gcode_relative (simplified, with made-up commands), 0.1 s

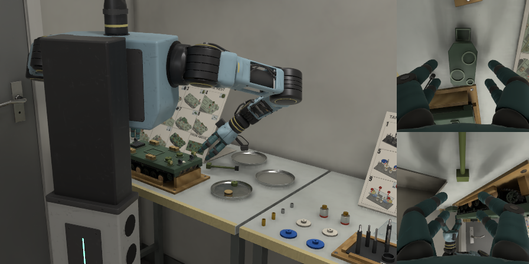R 471 -101 846, -9 71 -69, -99 -13 0, 48, tips 18 -32 131, 19 32 131, -19 32 131, -19 -32 131. L 501 252 843, 0 0 -100, 86 -52 0, 81, tips 19 49 131, 19 -49 131, -19 -49 131, -19 49 131. Base. Camera -1106 -678 1449, 89 34 -30, 36 -93 0

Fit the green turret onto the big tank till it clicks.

T1 G91 G1 X0.0 Y0.0 Z0.0 A0.0 B0.0 C0.0 S48.7
T2 G91 G1 X0.0 Y-0.2 Z-9.8 A0.0 B0.0 C0.0 S60.3
T2 M100 (thumb) 0.0 -5.6 0.0
T2 M100 (index) 0.0 6.2 0.0
T2 M100 (middle) 0.0 6.2 0.0
T2 M100 (ring) 0.0 -6.2 0.0
